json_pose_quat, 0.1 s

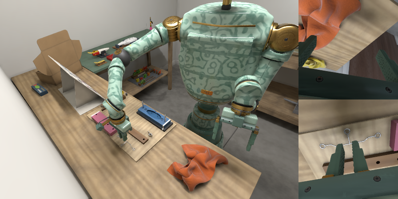R 535 -287 58, -1 -1 -100, -23 -97 1, 16. L 419 156 143, 42 0 -91, 0 100 0, 110. Base. Camera 891 101 677, -66 -41 -62, -48 87 -7
{"right": {"position": [0.535, -0.287, 0.058], "rotation": [0.003, 0.993, -0.117, -0.003], "gripper": 0.016}, "left": {"position": [0.419, 0.156, 0.143], "rotation": [0.214, 0.000, 0.977, 0.002], "gripper": 0.110}, "base": [0.000, 0.000, 0.000]}

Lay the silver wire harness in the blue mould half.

{"right": {"position": [0.534, -0.288, 0.051]}}
